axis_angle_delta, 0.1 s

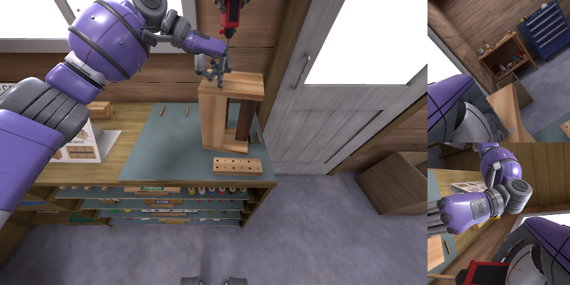R 650 -38 459, 65 18 -74, -24 97 2, 36, tips 9 18 124, 22 68 124, 4 70 124, -12 72 121. L 558 -12 302, 1 -28 -96, 0 96 -28, 0, tips 21 -44 80, 18 -46 124, 6 -43 75, -10 -41 66. Base. Head 1 49. Camera 158 1 501, 66 1 -75, 1 -100 0

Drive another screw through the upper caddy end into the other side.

right position: 0.3 -0.1 -0.6; rotation: -0.54 0.77 -0.34 0.7; gripper: 2.1; thumb: 0.7 3.9 -1.2; index: -0.1 -1.8 -0.6; middle: 0.0 -1.3 -0.5; ring: 0.0 -0.5 -0.1
left position: 0.1 -0.1 -1.5; rotation: 0.90 0.40 -0.18 1.0; thumb: 0.1 0.0 0.0; index: -0.1 -0.3 0.1; middle: 0.0 0.0 0.0; ring: 0.0 0.0 0.0
